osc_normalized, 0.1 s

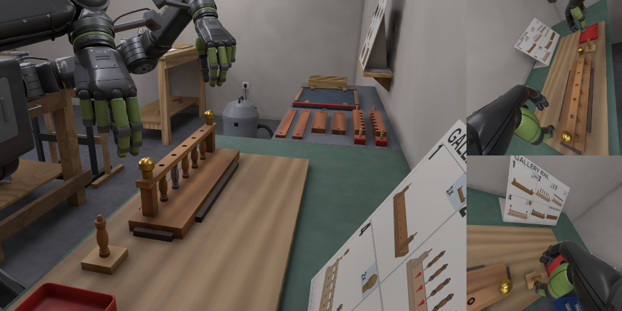R 520 -224 1058, 0 0 -100, 60 -80 0, 38, tips 15 21 124, 24 74 125, 6 74 125, -10 41 66, -21 39 59. L 578 145 1093, 0 0 -100, -60 80 0, 39, tips 15 -21 124, 24 -74 125, 7 -74 125, -10 -40 66, -21 -39 60. Base. Camera 763 -737 1243, -14 92 -36, 99 15 0

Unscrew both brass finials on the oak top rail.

[-0.002, 0.027, -0.005, 0.000, 0.000, -0.108, 0.18, 0.000, 0.000, 0.000, 0.000, 0.000, 0.000, 0.000, 0.000, 0.000, 0.000, 0.000, 0.000, 0.000, 0.000, 0.000, -0.008, 0.019, -0.028, -0.003, -0.002, -0.112, 0.18, 0.000, 0.000, 0.000, 0.000, 0.000, 0.000, 0.000, 0.000, 0.000, 0.000, 0.000, 0.000, 0.000, 0.000, 0.000, 0.000, 0.000, 0.000]
